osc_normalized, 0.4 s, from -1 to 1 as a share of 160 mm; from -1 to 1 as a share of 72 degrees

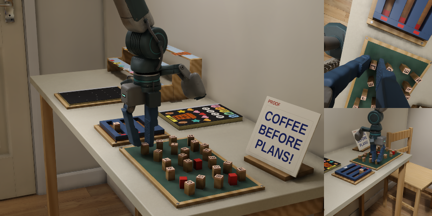R 595 6 29, 0 0 -100, 96 -26 0, 21. Camera -233 -922 502, 66 69 -30, 73 -69 0

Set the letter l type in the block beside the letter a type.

[-0.017, 0.004, -0.034, 0.000, 0.003, 0.000, 0.74]
